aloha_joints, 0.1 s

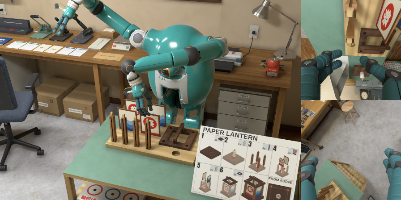R joints 41 120 1 97 -82 87 -25, 405 -523 525, 59 -29 -75, -68 -68 -28, 126, tips 0 -75 146, 12 74 147, -12 74 147. L joints 113 19 -88 52 -83 105 -124, 535 40 248, 1 39 -92, -100 -3 -2, 34, tips 0 26 145, 12 -25 146, -12 -25 146. Torso joints 482. Base. Camera 1931 698 1221, -78 -36 -51, -40 91 -3
[1.966, 0.326, -1.544, 0.909, -1.453, 1.832, -2.173, 0.27, 0.000, 0.026, 0.145, 0.012, -0.025, 0.146, -0.012, -0.025, 0.146, 0.709, 2.100, 0.023, 1.688, -1.433, 1.516, -0.443, 1.00, 0.000, -0.075, 0.146, 0.012, 0.074, 0.147, -0.012, 0.074, 0.147, 0.482, 0.000, 0.000, 0.000]

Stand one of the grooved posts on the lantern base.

[1.955, 0.278, -1.551, 0.851, -1.462, 1.823, -2.184, 0.27, 0.000, 0.026, 0.145, 0.012, -0.025, 0.146, -0.012, -0.025, 0.146, 0.708, 2.100, 0.025, 1.688, -1.432, 1.516, -0.443, 1.00, 0.000, -0.075, 0.146, 0.012, 0.074, 0.147, -0.012, 0.074, 0.147, 0.482, 0.000, 0.000, 0.000]
